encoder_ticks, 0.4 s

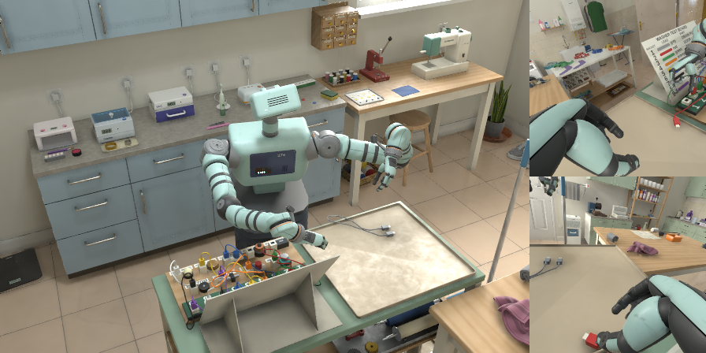R joints 87 15 -28 50 117 -100 25, 582 78 131, -47 27 -84, 51 86 -1, 17, tips 13 19 104, 13 59 105, 5 37 62. L joints 27 76 31 118 132 -109 82, 430 333 243, 0 -51 -86, -100 0 0, 16, tips 13 -19 105, 12 -59 105, 5 -36 62. Torso joints 184. Base. Camera 1916 -290 1320, -83 12 -55, 16 99 -2
3043,2218,1731,2615,3383,906,2334,17,13,19,104,13,59,105,5,37,62,2350,2909,2401,3392,3545,809,2980,16,13,-19,105,12,-59,105,5,-36,62,184,0,0,2048

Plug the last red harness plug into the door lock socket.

2993,2158,1739,2508,3317,1004,2213,17,12,19,104,13,59,105,5,37,62,2350,2909,2402,3392,3545,809,2980,16,13,-19,105,12,-59,106,5,-37,62,184,0,0,2048
